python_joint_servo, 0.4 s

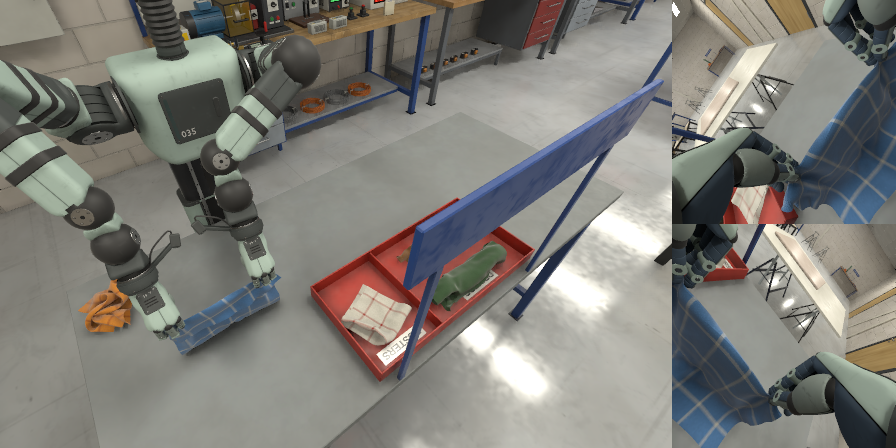R joints 137 23 11 121 17 13 -17, 476 -234 154, -13 -1 -99, 99 4 -13, 0, tips 12 36 105, 18 42 105, 4 41 105, -11 38 102. L joints 115 -7 59 96 57 8 8, 473 -58 156, -14 1 -99, -99 8 14, 0, tips 13 -36 106, 18 -46 106, 2 -40 106, -11 -38 102. Torso joints 835. Base. Camera 922 -155 770, -58 39 -72, 57 82 -1
right.servo_j([2.393, 0.408, 0.190, 2.110, 0.290, 0.229, -0.304])
right.gripper.move(0.000)
right.move_thumb(0.012, 0.036, 0.105)
right.move_index(0.018, 0.042, 0.105)
right.move_middle(0.004, 0.041, 0.105)
right.move_ring(-0.011, 0.038, 0.102)
left.servo_j([2.006, -0.118, 1.023, 1.681, 0.997, 0.141, 0.141])
left.gripper.move(0.000)
left.move_thumb(0.013, -0.036, 0.106)
left.move_index(0.018, -0.046, 0.106)
left.move_middle(0.002, -0.040, 0.106)
left.move_ring(-0.011, -0.038, 0.102)
torso.move(0.835)
base.move(0.000, 0.000, 0.000)

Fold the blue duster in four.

right.servo_j([2.300, 0.393, 0.201, 2.010, 0.262, 0.237, -0.322])
right.move_thumb(0.017, 0.066, 0.089)
right.move_index(0.016, 0.025, 0.097)
right.move_middle(0.004, 0.031, 0.100)
left.servo_j([1.954, -0.140, 0.969, 1.581, 0.944, 0.159, 0.077])
left.move_thumb(0.017, -0.070, 0.088)
left.move_index(0.016, -0.025, 0.097)
left.move_middle(0.005, -0.030, 0.100)
left.move_ring(-0.011, -0.039, 0.102)
